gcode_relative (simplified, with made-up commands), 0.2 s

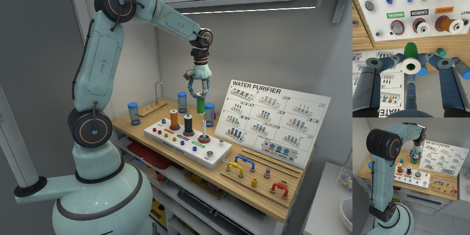R 230 -429 238, 2 -1 -100, 99 11 1, 33, tips 0 -25 146, 21 11 146, -21 12 146. Base. Camera -599 -226 591, 87 -9 -48, -13 -99 -5

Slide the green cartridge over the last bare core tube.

G91 G1 X-41.1 Y0.6 Z4.1 A0.3 B0.0 C3.0 S17.9
